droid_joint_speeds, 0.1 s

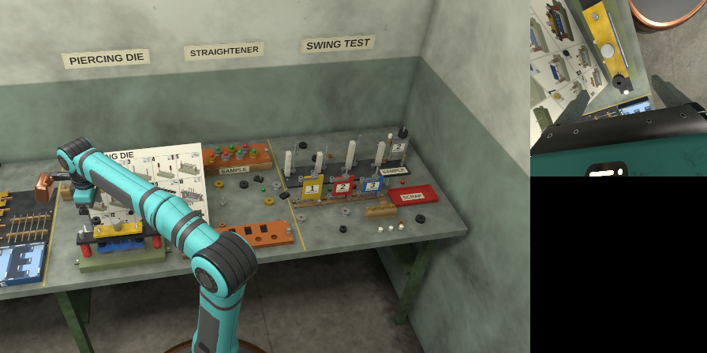R joints -43 -13 107 0 87 -42, 397 313 216, -1 0 -100, -100 8 1, 110. Base. Camera -685 -33 1300, 74 -12 -67, -13 -99 3

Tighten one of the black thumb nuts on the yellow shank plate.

[0.00, 0.00, 0.00, 0.00, 0.00, -0.15, 0.00, 0.000, 0.000, 0.00]
